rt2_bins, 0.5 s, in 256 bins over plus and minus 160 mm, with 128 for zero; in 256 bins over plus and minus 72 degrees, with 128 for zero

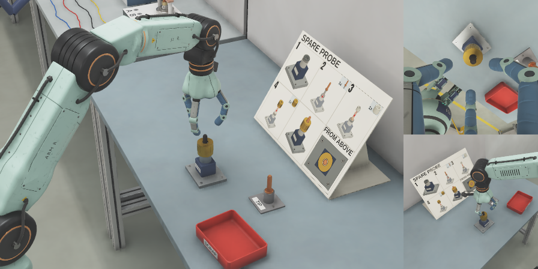R 442 338 172, 0 0 -100, 49 -87 0, 62, tips 0 -39 146, 34 19 146, -34 20 146. Camera 201 -1008 1066, 14 81 -56, 98 -19 -2

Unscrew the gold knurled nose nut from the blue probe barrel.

0 128 129 121 128 129 128 148 128 130 128 126 127 128 130 127 128
